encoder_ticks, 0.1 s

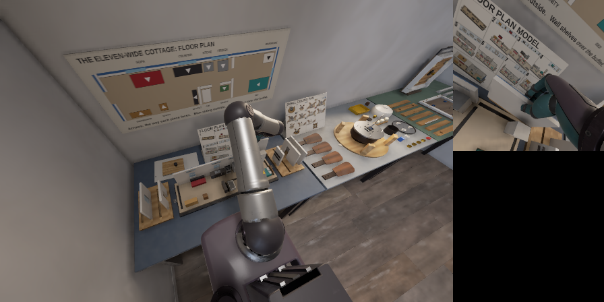R joints 11 66 -45 84 99 55 -99, 570 -290 199, -3 8 -100, 100 2 -2, 6, tips 16 35 126, 20 57 127, 3 55 125, -10 40 66, -21 39 60. Torso joints 882. Base. Camera 15 125 943, 58 -22 -78, -36 -93 0
2168,2802,1539,3006,3174,2672,918,6,16,35,126,20,57,127,3,55,125,-10,40,66,-21,39,60,882,0,0,2048

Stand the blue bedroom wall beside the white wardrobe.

2179,2829,1559,2999,3203,2657,888,0,16,60,117,20,46,123,5,42,117,-10,40,66,-21,39,60,882,0,0,2048
